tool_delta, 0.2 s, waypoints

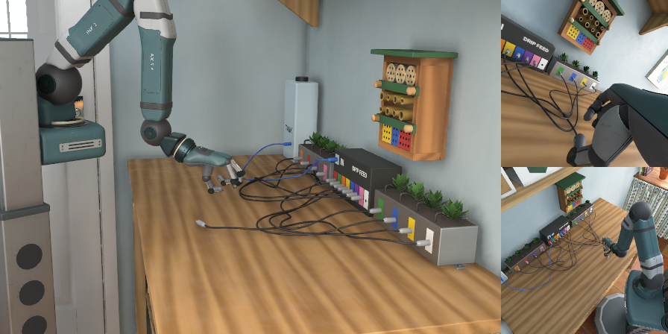R -45 390 1432, 40 92 4, 85 -35 -38, 16, tips 16 23 106, 18 65 107, 6 43 73. Base. Camera 479, 0 22 97, 100 -2 0

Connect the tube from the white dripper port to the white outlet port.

R491494501507477470497t500504500i500499500m500501500 B500500500
